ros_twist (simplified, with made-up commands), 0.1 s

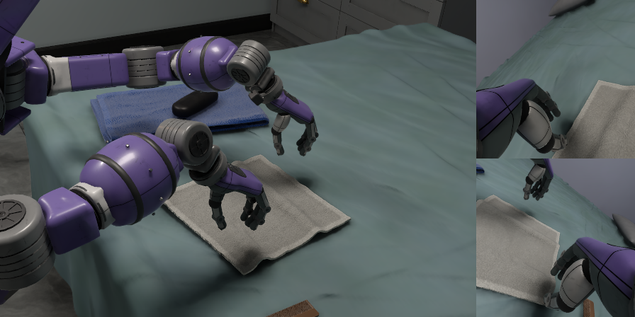R 681 85 100, 0 -1 -100, 75 66 0, 32, tips 15 23 124, 21 70 126, 4 70 125, -12 71 122. L 735 359 101, 0 -1 -100, -91 -41 1, 32, tips 15 -23 124, 21 -70 125, 4 -70 125, -12 -71 122. Camera 875 -737 767, -19 82 -54, 97 26 5

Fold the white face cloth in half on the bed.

right_twist: {linear: {x: 0.055, y: 0.005, z: -0.054}, angular: {x: 0.02, y: -0.03, z: 0.23}}
right_gripper: {position: 0.032}
right_thumb: {thumb_x: 0.000, thumb_y: 0.000, thumb_z: 0.000}
right_index: {index_x: 0.000, index_y: 0.000, index_z: 0.000}
right_middle: {middle_x: 0.000, middle_y: 0.000, middle_z: 0.000}
right_ring: {ring_x: 0.000, ring_y: 0.000, ring_z: 0.000}
left_twist: {linear: {x: 0.180, y: -0.146, z: -0.011}, angular: {x: -0.03, y: 0.03, z: 0.48}}
left_gripper: {position: 0.032}
left_thumb: {thumb_x: 0.000, thumb_y: 0.000, thumb_z: 0.000}
left_index: {index_x: 0.000, index_y: 0.000, index_z: 0.000}
left_middle: {middle_x: 0.000, middle_y: 0.000, middle_z: 0.000}
left_ring: {ring_x: 0.000, ring_y: 0.000, ring_z: 0.000}
